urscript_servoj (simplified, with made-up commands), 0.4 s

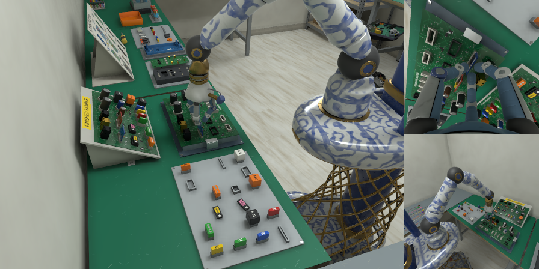R joints -1 35 -10 100 8 45 -23, 533 -60 88, 0 0 -100, 99 15 0, 12, tips 0 -15 146, 12 7 146, -12 7 147. Torso joints 535. Base. Camera 632 792 697, -10 -78 -62, -99 14 -2
servoj([-0.0111, 0.6161, -0.1805, 1.7536, 0.1481, 0.7822, -0.3949])
rq_move(233)
set_thumb([0.000, -0.015, 0.146])
set_index([0.012, 0.007, 0.146])
set_middle([-0.012, 0.007, 0.147])
set_torso([0.535])
set_base([0.000, 0.000, 0.0000])

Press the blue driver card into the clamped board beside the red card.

servoj([-0.0049, 0.6450, -0.1748, 1.7544, 0.1527, 0.7558, -0.3997])
rq_move(255)
set_thumb([0.000, -0.006, 0.146])
set_index([0.006, 0.004, 0.146])
set_middle([-0.004, 0.003, 0.147])
set_base([0.000, 0.000, -0.0001])
